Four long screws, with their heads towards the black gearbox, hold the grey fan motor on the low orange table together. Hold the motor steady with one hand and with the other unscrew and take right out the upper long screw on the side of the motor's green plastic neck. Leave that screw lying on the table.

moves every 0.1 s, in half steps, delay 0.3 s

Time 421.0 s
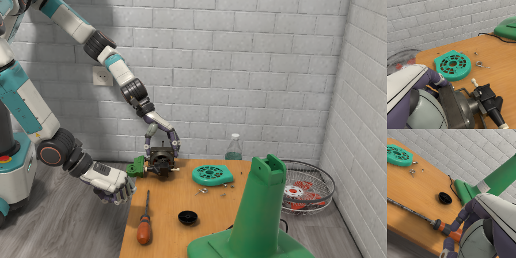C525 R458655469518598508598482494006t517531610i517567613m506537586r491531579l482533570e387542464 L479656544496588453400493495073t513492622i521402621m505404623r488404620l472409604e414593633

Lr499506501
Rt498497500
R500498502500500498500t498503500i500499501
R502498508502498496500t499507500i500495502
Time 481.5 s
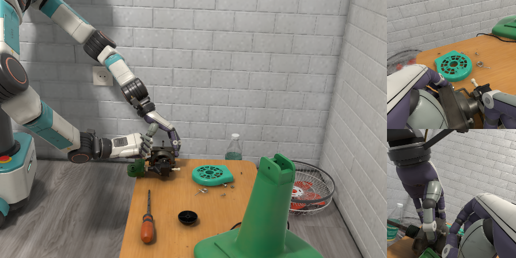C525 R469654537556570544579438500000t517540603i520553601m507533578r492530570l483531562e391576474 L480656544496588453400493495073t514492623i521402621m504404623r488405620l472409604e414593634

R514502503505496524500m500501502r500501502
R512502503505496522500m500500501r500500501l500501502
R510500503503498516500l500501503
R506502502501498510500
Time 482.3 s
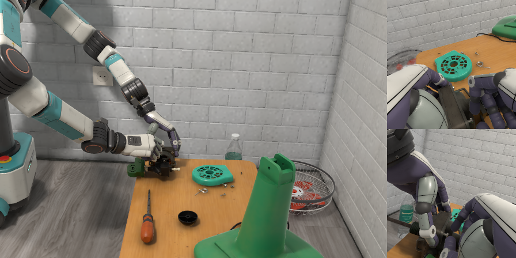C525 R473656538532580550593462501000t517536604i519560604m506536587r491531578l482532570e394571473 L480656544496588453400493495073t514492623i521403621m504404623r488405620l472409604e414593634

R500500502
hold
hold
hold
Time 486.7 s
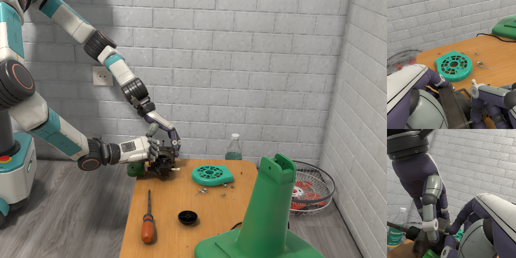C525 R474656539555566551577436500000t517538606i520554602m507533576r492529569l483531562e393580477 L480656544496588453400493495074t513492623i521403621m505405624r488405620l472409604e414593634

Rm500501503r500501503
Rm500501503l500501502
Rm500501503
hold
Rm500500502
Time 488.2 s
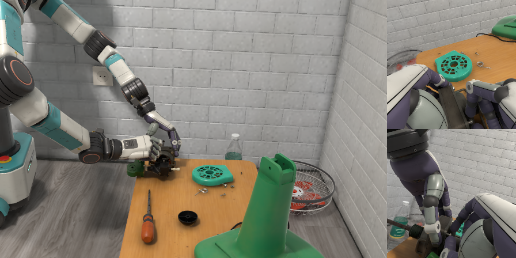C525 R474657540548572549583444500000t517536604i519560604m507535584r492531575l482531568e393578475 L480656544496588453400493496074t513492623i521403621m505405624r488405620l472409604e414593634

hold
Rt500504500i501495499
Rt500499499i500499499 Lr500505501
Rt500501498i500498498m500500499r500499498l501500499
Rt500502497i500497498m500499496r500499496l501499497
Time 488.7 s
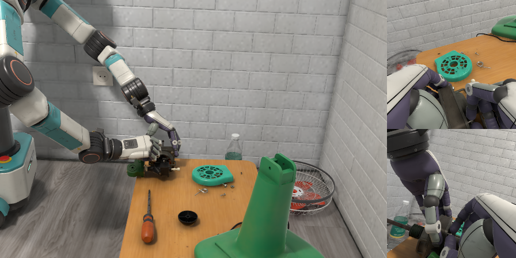C525 R474657540549572549583444500000t518538604i519556604m507536586r491532578l482532570e393578476 L480656544496588453400493496073t514492623i520403621m504405624r488406620l472409604e414593634

Rt501504498m500498496l502499496
Rm500498496r500499496l501499496
Rt501504498i501496498m500498496r500499496l501500496
Rt501505498m500498496r500499496l501500496
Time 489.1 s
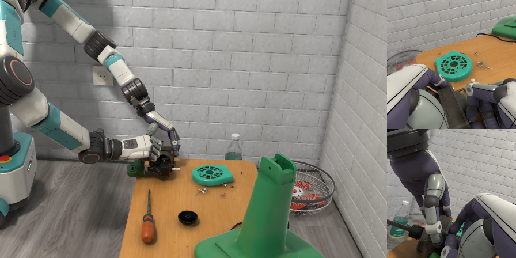C525 R474657540549572549583444500000t517539603i520554602m507536585r491531577l482532569e393578476 L479656544496588453400493495073t514492623i520403621m504405624r488407620l472409604e414593634

Rt501506497i501495497m500499496r500499496l501500496
Rt501507497m500499496r500499496l501500496 Lt503454485i500526502m501517499r499503500
Rt501506497m500499496r500499496l501500496
Rt500504499i500497499m500499496r500499496
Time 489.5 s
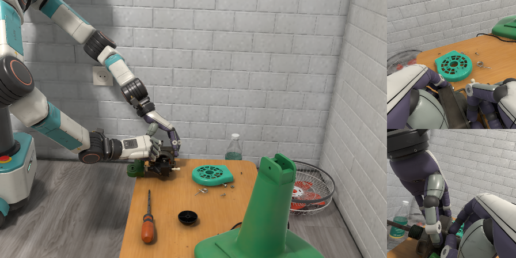C525 R474657540549572549583444500000t518539603i520554603m507533580r491530573l483531564e393578476 L479656544496588453400493495073t514492623i520403621m504405624r488407620l472409604e414593634

Rt501504498m500500497r500500496 Lr500505500
Rt500504498l500500501
Rt501505498i501496498m500501499
R500500500500500496500t501506497i501496497m500500498r500500497l501500500
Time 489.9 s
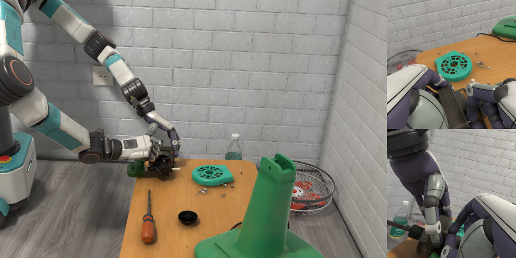C525 R474657540549572549583444500000t518539604i520554603m507532575r491529568l483531559e393578476 L479656544496588453400493495073t514492623i520403621m504405623r487406620l472409604e414593634

R500500498501500490500i501495497m500500497 Lt502454485i500526502r500506501
R500502496501500486500t501507496r500500497l501500499
R500502496501500486500t500505497i500497498r500500497
R500500498500500492500i501497498
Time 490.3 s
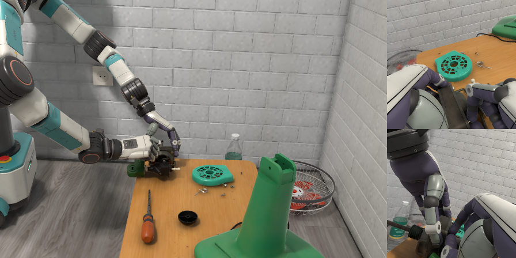C525 R474656539550571549581442500000t518539604i520554603m507532572r492529566l483531558e393579476 L479656544496588453400493495073t514492623i520403621m504405623r488407619l472409604e414593634

Rt500506497i501496498
Rt501505497i501497498
Rt501503498i500498499m500500501l500500502
Rt501502499i500499500r500501500
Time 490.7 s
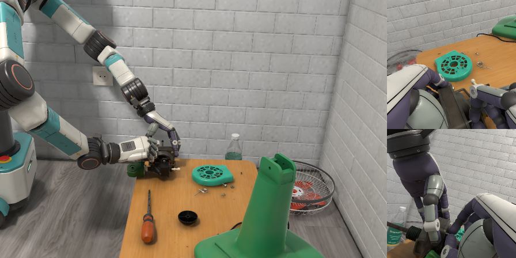C525 R474656539556567550577436500000t518539604i520554603m507532571r492529565l483531557e393581477 L480656544496588453400493495073t513492623i520403621m504405623r488407620l472409604e414593634

Rt500501500r500501500l500500501
Rt499500500i500501500m500500499r500500499l500500499 Li500526502r499505500
Rt500499500m500500499r500499499
Rt500498500
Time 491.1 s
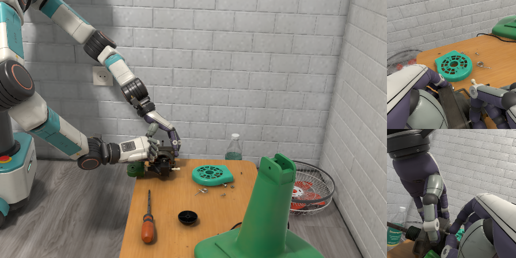C525 R474656539556566550577436500000t517539604i520554603m507532571r492529565l483531557e393581477 L480656544496588453400493495073t513492623i520403621m504405623r488407620l472409604e414593634

Rt500498501i500502501l501500500
Rt500496500i500503501 Lr499507501
hold
Rt500496500
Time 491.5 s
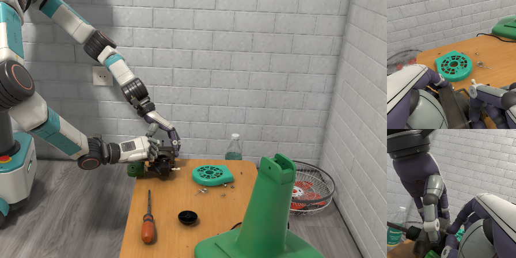C525 R474656539556566550577436500000t517538604i520555603m507532571r492528565l483531556e393581477 L480656544496588453400493495073t513492623i521403621m504405623r488406619l472409604e414593634

Rt500496501
Rt500496501
R498504502
R498504500t500496501
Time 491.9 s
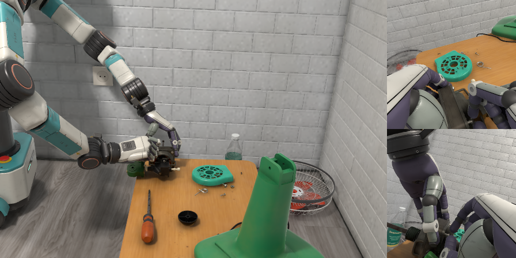C525 R474656539556567550577436500000t517536603i520557604m507532570r492528565l483531556e393580477 L480656544496588453400493496073t513492623i521403621m504405623r488406619l472409604e414593634

R496500496
R490494491t499496502
R474488491t499496501
R462486492t499500500i499502500m500500504r500500503l500500503
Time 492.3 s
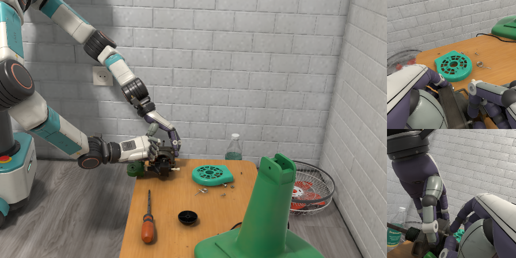C525 R474656539556567550577436500000t518536603i520558604m507532570r492528565l483531556e393580477 L480656544496588453400493496073t512492623i521403621m504405623r488406619l472409604e414593634

R474490495t500503499m500502509r500500505l500500505
R492496500t500504499r499502508l499501510
Rt501503500m500501504r499501506l500500506
Rm499501506l500500506
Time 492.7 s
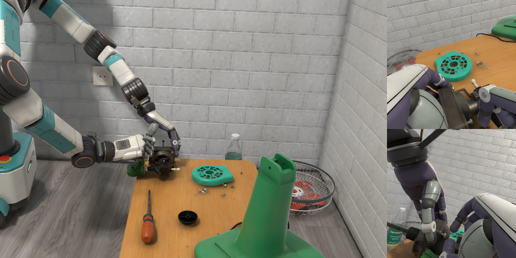C525 R469654537556567550577436500000t517532604i520558604m507532571r492528565l483531557e391577474 L480656544496588453400493496073t512492623i521403621m504405623r488406620l472409604e414593634

Rm499501506r500501503l500500505
R500498500500500502500r500501503
R506500502499500510500m500501503
R514504503499500520500m500501503r500501502l500501502
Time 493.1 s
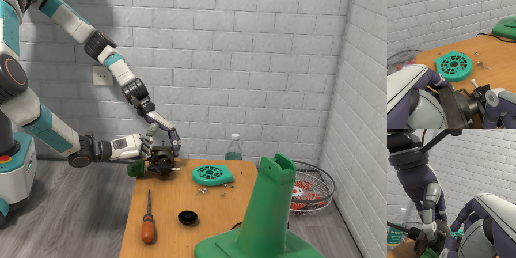C525 R468654537556567550577436500000t517536604i519560604m507534580r491529574l482531565e391576474 L480656544496588453400493495073t512492623i521403621m504405623r488406620l472409604e414593634

R518506505501500528500m500501502
R520504505500498530500l500501502
R518504507501498528500m500501501e518482499
R516504505501500524500l500501501
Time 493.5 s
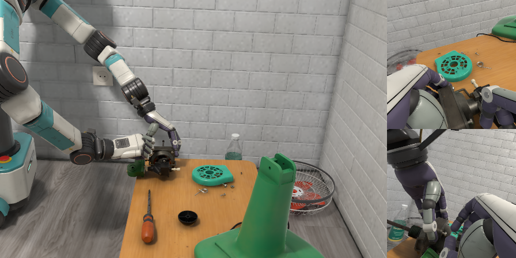C525 R470655537548572549583445500000t518536604i519560604m506535586r492531578l482531569e392574473 L480656544496588453400493495073t512492623i521403621m504405623r488406620l472409604e414593634

R510504507499500514500
R504506508
hold
hold
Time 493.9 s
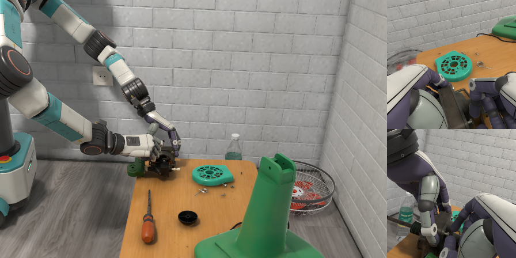C525 R473656538534579550592461500000t518536604i519560604m506536587r492531578l482532570e395571473 L480656544496588453400493495073t512492623i521403621m504405623r488406620l472409604e414593634

hold
Rt500503500i500497500
Rt500505500i501496499
Ri501496499
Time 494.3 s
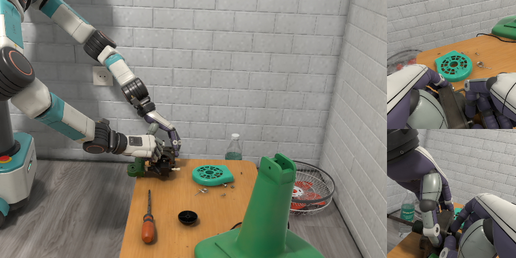C525 R473657540532580550593463501000t518536604i519560604m506536587r492531578l482532570e395572474 L480656544496588453400493495073t512492623i521403621m504405623r488406620l472409604e414593634

Rt500501500i501496499 Lt505454485m501518499r499507501
Rt500502498i500497498m500500499r500500499
Rm500499497r500499497l501500499
Rt500504497i500497498l501499498
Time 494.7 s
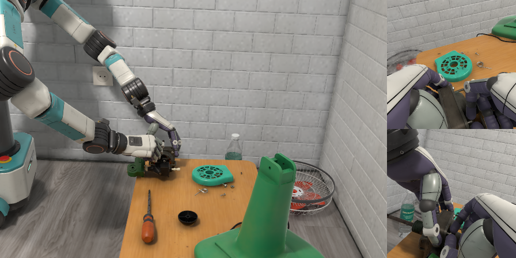C525 R473657539532580550593462501000t518539604i520557603m506536587r492531578l482532570e395572474 L480656544496588453400493495073t512492623i521403621m504405623r488406620l472409604e414593634

Rt501503498m500499497r500499496l501499498
Rl501500498
hold
R500500500500500494500
R500502500501500482500
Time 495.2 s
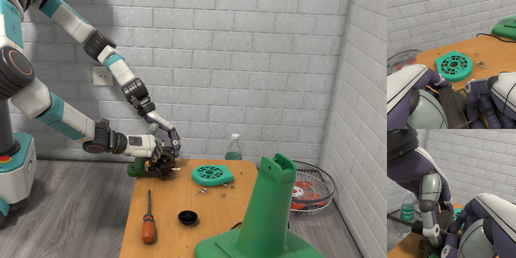C525 R473657539532580550593462501000t518540603i519555602m506535584r492530575l482531568e395572473 L480656544496588453400493495073t513492623i521403621m504405623r487406620l472409604e414593634

R500502500501500472500
R498502500502500470500
R498500502502500470500t500505498i501497499m500499498r500500498
R500500502502500468500
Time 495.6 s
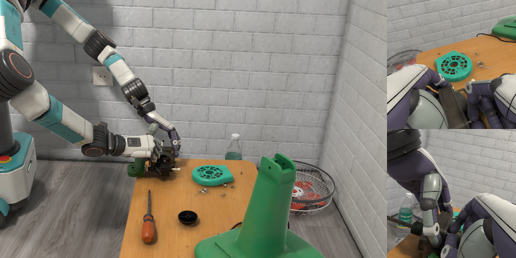C525 R474657539539577550589454501000t518539603i520555602m506535583r492530575l482532567e394574474 L480656544496588453400493495073t513492623i521403621m504405623r487406620l472409604e414593634

R500500500501500476500t500506497i501495498m500499498l501500499
R498500500501500488500t501507496i501494497r500499498
R500500500t501508496m500500499
Ri501493495m500500499r500500498l501500499
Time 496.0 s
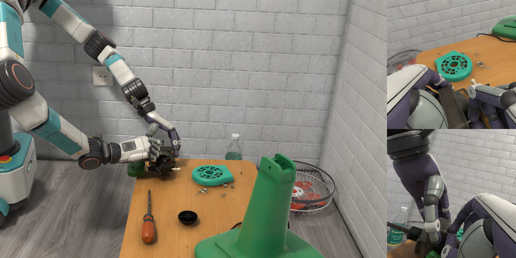C525 R474656539556565551576435500000t518540603i520555603m506534582r492531574l482532567e393580477 L480656544496588453400493495073t513492623i521403621m504405623r487406620l472409604e414593634

Rt501509495i501492495m500500498r500500498
hold
Rt501510493i501491494r500500498l501500499
R500500500
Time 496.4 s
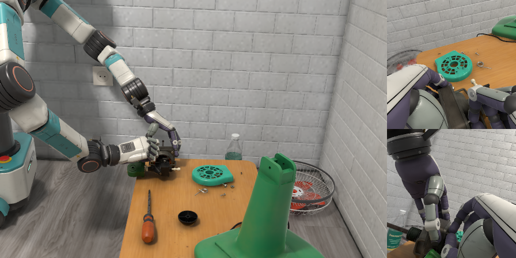C525 R474656539558564551574433500000t518540604i521555603m506534580r492530572l483532565e393582478 L480656544496588453400493495073t513492623i521403621m504405623r487406620l472409604e414593634

R500500498t502512492i501490493m500499499r499500497
R500500496
hold
Rt501514490i502489492m500500499l501500499
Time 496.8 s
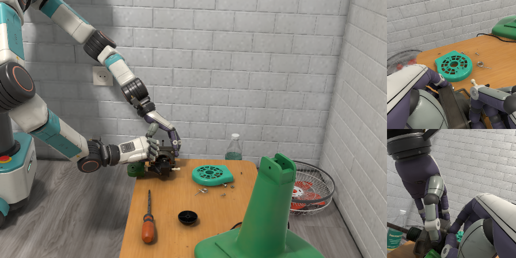C525 R474656539558564551574433500000t518540604i519554603m507534579r492530571l483531564e393582478 L480656544496588453400493495073t513492623i521403621m504405623r487406620l472409604e414593634

hold
Rt502515489i503488491m500500498r500500497
hold
Rt501508495i501493496m500500499r500500499
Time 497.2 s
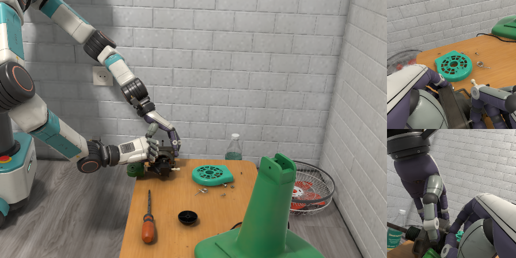C525 R474657538558564551574433500000t518540604i520554603m507533578r492530570l483531563e393582478 L480656544496588453400493495073t513492623i521403621m504405623r487406620l472409604e414593634

Rt500499500i501500500m500500501r500500501l500500501 Lt503454485i500525502r499506501
Ri500501500
Rt500499500i500501500
Rt500499500i500502501
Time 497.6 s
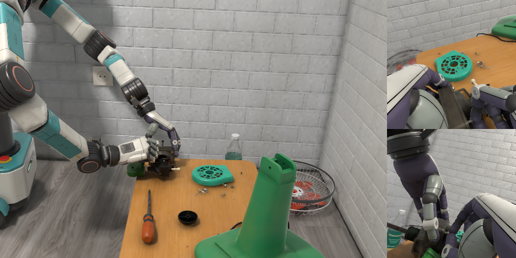C525 R474657538558564551574433500000t518540604i520554603m507533576r492530569l483531562e393582478 L480656544496588453400493495073t513492623i521403621m504405623r487406620l472409604e414593634

Rt500498501i500502501
Rt500495501i500503501
hold
Rt500495501
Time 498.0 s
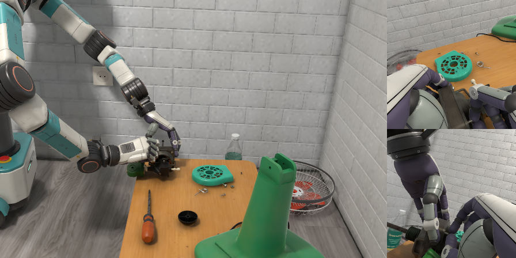C525 R474656539558564551574433500000t517539604i520556603m507533577r492530570l482531562e393582478 L480656544496588453400493495073t513492623i521403621m504405623r487406620l472409604e414593634

Rt500495501
Rt500495501
R498504502
R498504502500500508500t500495502
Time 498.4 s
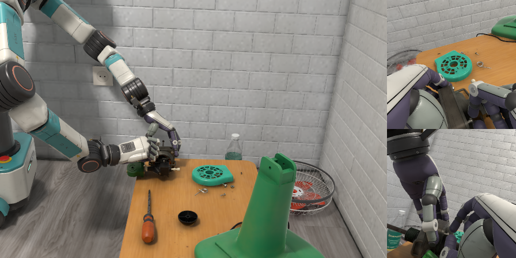C525 R474656539558564551574433500000t518538603i520558604m507533577r492530570l482531562e393581477 L480656544496588453400493496073t513492623i521403621m504405623r487406620l472409604e414593634

R498504502499500520500
R498504504499500528500t500494503
R500502504498500532500
R500500504500500530500t500496502
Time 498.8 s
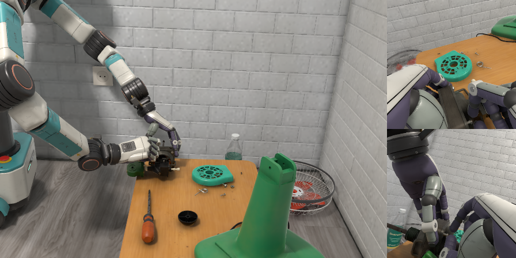C525 R474656539555566551577436500000t518537602i520558604m507533577r492530570l482531562e393581477 L480656544496588453400493496073t512492623i521403621m504405623r487405620l472409604e414593634

R500498502501502528500
R500498502499500522500
Rt500503499i499502500m500501504r500500502l500500502
R500498500500500502500t500504499m500502506r500501503 Lr500506501
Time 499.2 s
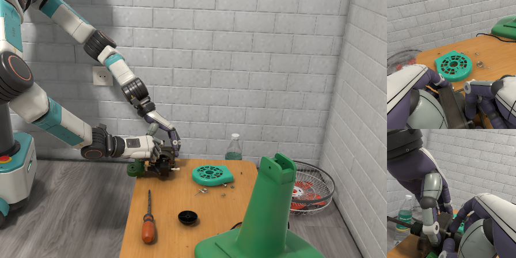C525 R474657539538578551590456500000t518532605i520558604m507533577r492530570l482531562e394575474 L480656544496588453400493496073t512492623i521403621m504405623r487405620l472409604e414593634

Rt500504499i499501500m500502507l500501502
Rm500502505r499501503l500501502
Rt500503500i500497500m500501504r499501505l500501506
R498498500t500504500i500496499l500501506
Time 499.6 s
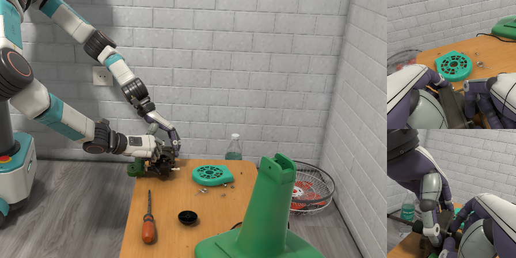C525 R473657540532580550593463501000t518535604i519560604m507535582r492530572l482531564e394573474 L480656544496588453400493495073t512492623i521403621m504405623r488405620l472409604e414593634

Rt500504500i501495499
Ri501495499
Rt500502500i500501500
Rt500502497i500497497m500500499r500499499
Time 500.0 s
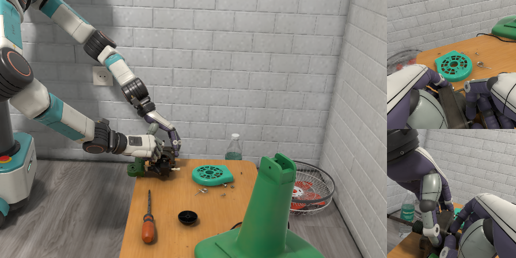C525 R473657540532580550593462501000t518538604i519557604m507536587r491532578l482532569e394573473 L480656544496588453400493495073t512492623i521403621m504405623r488405620l472409604e414593634

R498502500500500494500m500500498r500499497l501500499 Lt505454485r499505501
R500502500501500480500i500495498m500499497r500499496l501499498
R498502500501500472500m500499497
R498500500502500470500t501503499i501496499r500499497l501500498
R498502502500500470500m500499498r500499497
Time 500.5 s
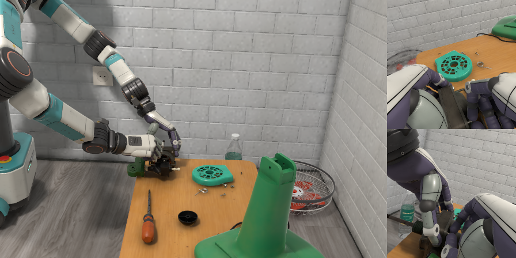C525 R473657539534580550592461500000t518540603i519555602m507536586r491531578l482532570e394573474 L480656544496588453400493495073t512492623i521403621m504405623r488405620l472409604e414592634

R498502502502500470500t500505498i501495497l501500499e501530516
R498502500501500476500m500499498r500500497
R498500498t500505497i501494496l501500499
Rt501506497i502493496
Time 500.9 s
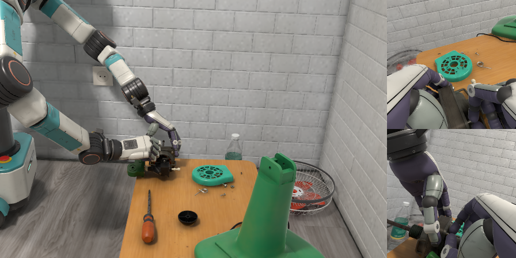C525 R474656539552569551579439500000t518540603i520555603m507535583r491530575l482532566e393580477 L480656544496588453400493495073t513492623i521403621m504405623r488405620l472409604e414593634

R500500498i502492495m500500499r500500498
Rt501507496i501491494m500500498r500499497l501500499
Rt500508496m500499497r500499496l501500498
Rt501509495i498491494m500499497
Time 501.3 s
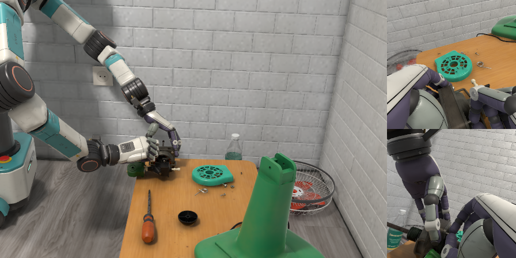C525 R474656539557564551575433500000t518540603i520555603m507534581r491530573l482531565e393582477 L480656544496588453400493495073t513492623i521403621m504405623r488405620l472409604e414593634

Rt501505498i501495497m500500499r500500499
Rt501500500i504499500m500501502r500501502l500500502
Rt500499500i503500500
Ri502501500
